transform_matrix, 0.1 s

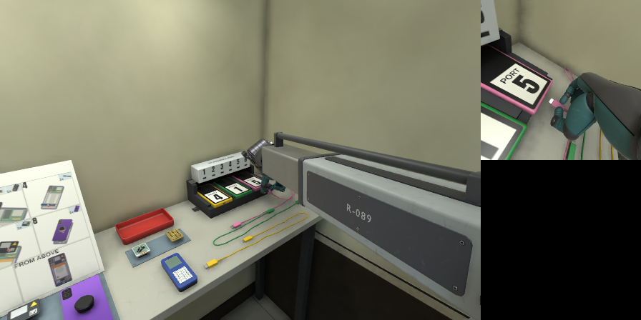R 780 -146 793, 17 11 -98, 24 -97 -7, 0, tips 19 35 105, 19 57 104, 7 34 77, -8 30 70, -18 31 62. Base. Camera 54 288 1253, 86 -37 -36, -40 -92 -1
matrix: 0.956 0.237 0.171 0.780 0.220 -0.969 0.111 -0.146 0.192 -0.069 -0.979 0.793; gripper: 0.000; thumb: 0.019 0.035 0.105; index: 0.019 0.057 0.104; middle: 0.007 0.034 0.077; ring: -0.008 0.030 0.070; little: -0.018 0.031 0.062
base: 0.000 0.000 0.000

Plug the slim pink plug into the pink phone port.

matrix: 0.956 0.245 0.163 0.781 0.226 -0.966 0.128 -0.146 0.189 -0.085 -0.978 0.793; thumb: 0.018 0.036 0.103; index: 0.020 0.053 0.102; middle: 0.007 0.033 0.077; ring: -0.009 0.029 0.070; little: -0.016 0.031 0.062
